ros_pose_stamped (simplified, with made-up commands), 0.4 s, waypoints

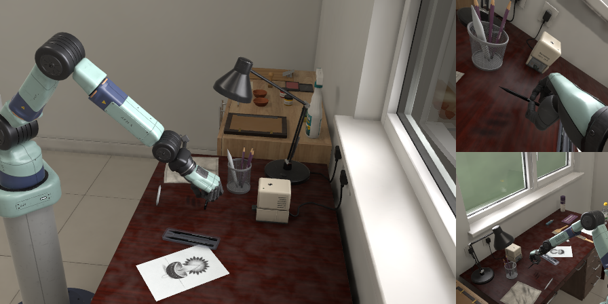R 504 423 797, -7 12 -99, 74 67 3, 0, tips 17 36 106, 19 53 108, 7 43 67, -10 42 60, -21 41 54. Camera 1476 -326 1620, -68 57 -47, 63 77 3
pose: {position: {x: 0.5044, y: 0.4225, z: 0.7971}, orientation: {x: -0.404, y: -0.912, z: -0.039, w: 0.056}}
gripper: {position: 0.0000}
thumb: {thumb_x: 0.0173, thumb_y: 0.0359, thumb_z: 0.1058}
index: {index_x: 0.0189, index_y: 0.0531, index_z: 0.1080}
middle: {middle_x: 0.0066, middle_y: 0.0435, middle_z: 0.0670}
ring: {ring_x: -0.0096, ring_y: 0.0417, ring_z: 0.0597}
little: {little_x: -0.0211, little_y: 0.0405, little_z: 0.0541}

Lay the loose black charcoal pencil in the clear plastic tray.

pose: {position: {x: 0.5226, y: 0.3973, z: 0.8156}, orientation: {x: -0.245, y: -0.967, z: -0.026, w: 0.063}}
thumb: {thumb_x: 0.0183, thumb_y: 0.0394, thumb_z: 0.1047}
index: {index_x: 0.0200, index_y: 0.0496, index_z: 0.1060}
middle: {middle_x: 0.0066, middle_y: 0.0437, middle_z: 0.0671}
ring: {ring_x: -0.0097, ring_y: 0.0418, ring_z: 0.0593}
little: {little_x: -0.0212, little_y: 0.0409, little_z: 0.0537}
